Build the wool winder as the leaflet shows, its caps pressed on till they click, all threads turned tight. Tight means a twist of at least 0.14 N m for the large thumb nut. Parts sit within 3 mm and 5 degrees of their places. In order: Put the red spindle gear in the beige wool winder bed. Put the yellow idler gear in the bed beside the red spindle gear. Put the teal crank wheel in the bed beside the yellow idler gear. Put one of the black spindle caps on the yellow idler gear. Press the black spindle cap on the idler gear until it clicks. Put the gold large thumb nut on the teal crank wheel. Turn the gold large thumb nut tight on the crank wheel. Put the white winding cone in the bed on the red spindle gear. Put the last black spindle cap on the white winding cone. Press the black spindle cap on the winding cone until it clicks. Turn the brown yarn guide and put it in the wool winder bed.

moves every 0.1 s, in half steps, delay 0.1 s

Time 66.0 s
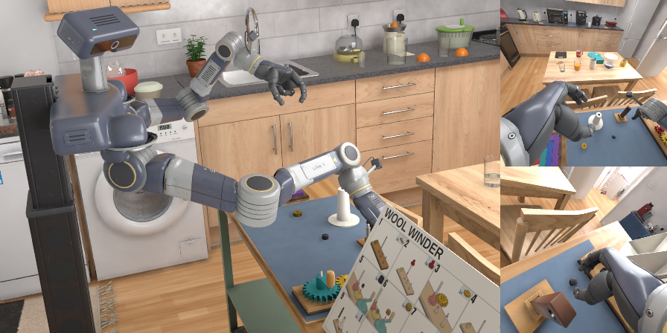C521 R568686583499600500566500425032t515523625i524570626m506571625r490540566l478539560e486633547 L520609666528576441409500458050t515485624i524421625m506420625r490460566l478461559e435622726

R489530514t500504500i500494500m500495500
R489522514t500505500i500494500m500495500
R489512514t500505500i500494500m500495500
R490504515t500505500i500494500m500495500
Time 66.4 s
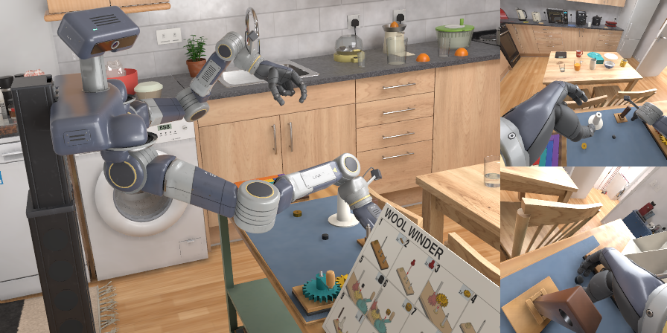C521 R567692583500600500567500425020t515528625i524562626m506565625r490540566l478539560e485636548 L520609666528576441409500458050t515485624i524421625m506420625r490460566l478461559e435622726

Rt500505500i500494500m500495500
Rt500505500i500494500m500495500
Rt500506499i500493499m500495500
R489498517t500501499i500498499m500495500
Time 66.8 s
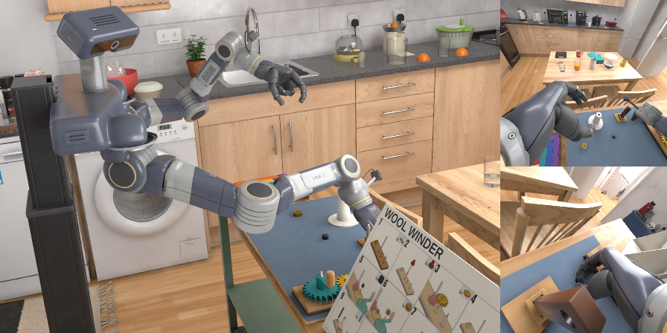C521 R568692583500600500566500425012t515531625i524558626m506559625r490540566l478539560e485636548 L520609666528576441409500458050t515485624i524421625m506420625r490460566l478461559e435622726

Rt501505499i499496499m500499500
Rt501510497i499495498m500498498r500500499l501501499
R486496517t502514497i498492498m500497498r500500497l501500497
R478486518t502514496i498491497m500495497l501500497
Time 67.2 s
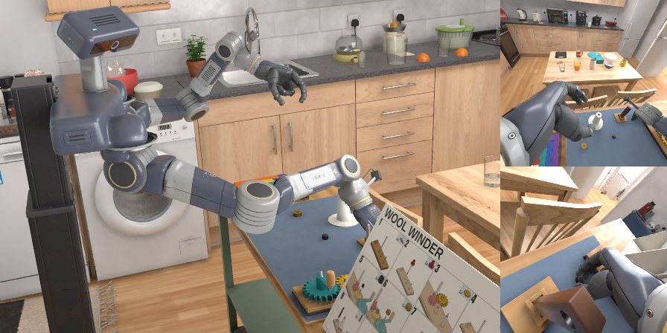C521 R567692583500600500567500425010t514532624i524557626m506558625r490540565l479539559e485636548 L520609666528576441409500458050t515485624i524421625m506420625r490460566l478461559e435622726

R463472519501496498500r500500497l501500497
R434468523501500498500r500500497l501500497e507492516
R406472532r500500497
R394474532m499495498r500500497l500500498
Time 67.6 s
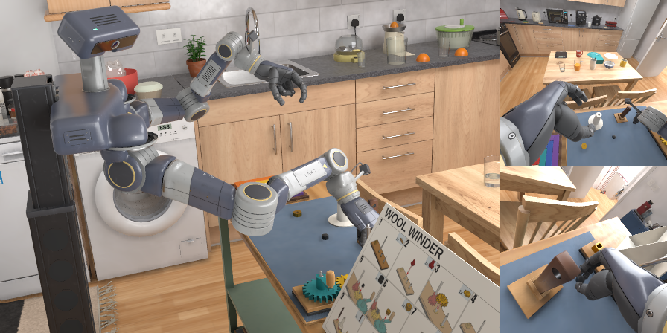C521 R555686587501600500566500425009t515533625i524556626m507558625r490540561l480539555e483636542 L520609666528576441409500458050t515485624i524421625m506420625r490460566l478461559e435622726

R390476523r500500497l500500498e501508506
R392478502e495506493
R400476480r500501498l500501498e490506481
R426476445e480502465
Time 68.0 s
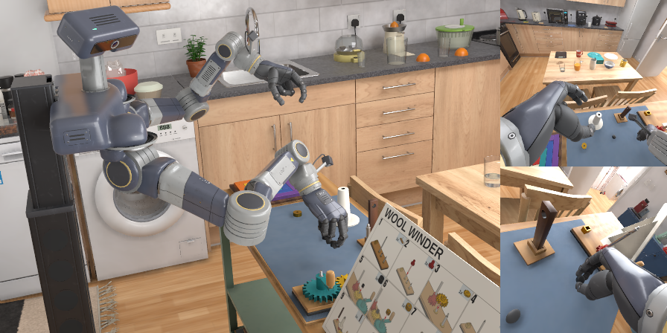C521 R533681588501600501567500426009t515533624i524556626m506558625r491540558l479539553e479638534 L520609666528576441409500458050t515485624i524421625m506420625r490460566l478461559e435622726

R459478414e469496449
R495484400r499501499l500501499e468490451
R523490397e474488463
R541494399e482484475
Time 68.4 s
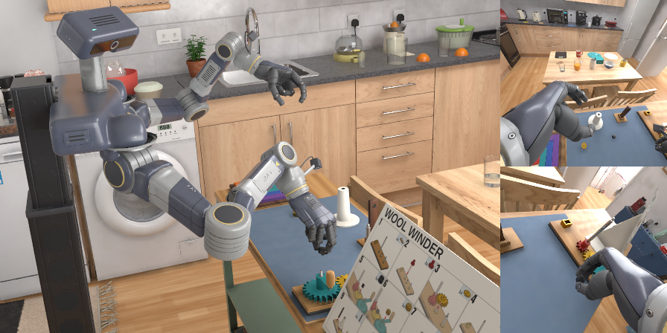C521 R531677567501600501567500426009t515533624i524556626m506558625r490541557l479541552e468636518 L520608666528576441409500458050t515485624i524421625m506420625r490460566l478461559e435622726

R548498407r500501499l500501499e493488489
R541502425e507490504
R529502449
R516502471
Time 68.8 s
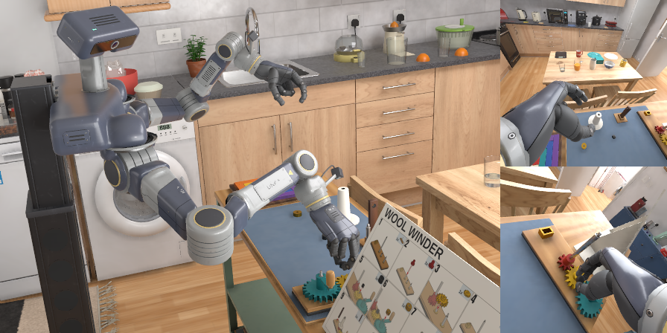C521 R540677551500600501567501426009t515533624i524556626m506558625r490542556l478542551e462634512 L520609666528576441409500458050t515485624i524421625m506420625r490460566l478461559e435622726

R506504487
R500504497
hold
hold
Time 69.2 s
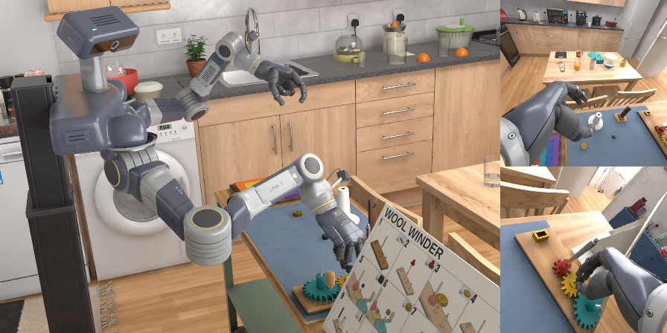C521 R542677549500600501567500426009t515533624i524556626m506558625r490542556l478542551e461634512 L520609666528576441409500458050t515485624i524421625m506420625r490460566l478461559e435622726

R495504503
R493508505
R495508503
R496506502
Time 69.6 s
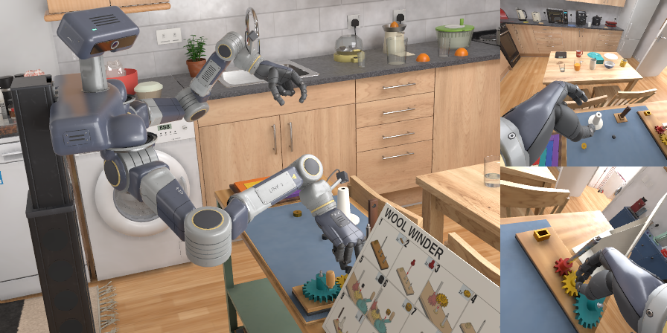C521 R541678550500600501567500426009t515533624i524556626m506558625r490542556l478542551e462635512 L520609666528576441409500458050t515485624i524421625m506420625r490460566l478461559e435622726

R496508499
R496508499
R496508499
R496508499
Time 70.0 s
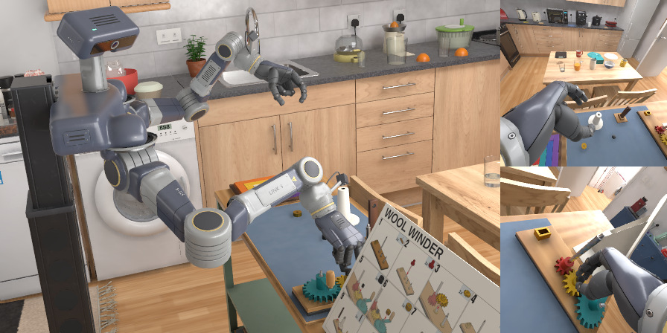C521 R541680550500600500567500426009t514533624i524556626m506558625r490542556l478542551e461636513 L520609666528576441409500458050t515485624i524421625m506420625r490460566l478461559e435622726

R497508500
hold
R496502502
hold
